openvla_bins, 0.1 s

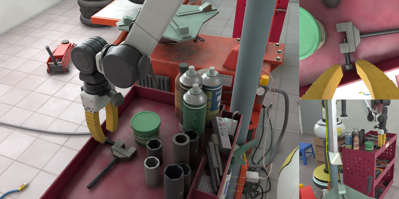R -127 101 825, 4 80 60, -53 53 -66, 30. Camera 1295, -6 -78 -62

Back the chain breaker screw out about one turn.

129 119 119 130 128 128 67
